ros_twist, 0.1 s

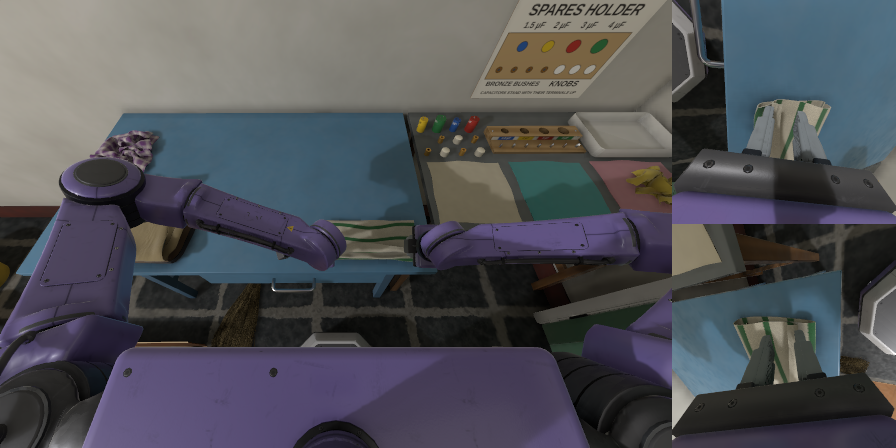R 393 -207 837, 41 0 -91, -91 0 -41, 28. L 394 27 837, 41 0 -91, 91 0 41, 28. Base. Head 0 60. Camera 117 0 1437, 50 0 -87, 0 -100 0

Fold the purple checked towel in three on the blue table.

right_twist: {linear: {x: -0.071, y: 0.004, z: 0.005}, angular: {x: 0.01, y: 0.48, z: 0.00}}
right_gripper: {position: 0.028}
left_twist: {linear: {x: -0.070, y: -0.003, z: 0.005}, angular: {x: 0.00, y: 0.49, z: -0.04}}
left_gripper: {position: 0.031}
cmd_vel: {linear: {x: 0.000, y: 0.000}, angular: {z: 0.00}}
head: {pan: 0.00, tilt: 0.00}
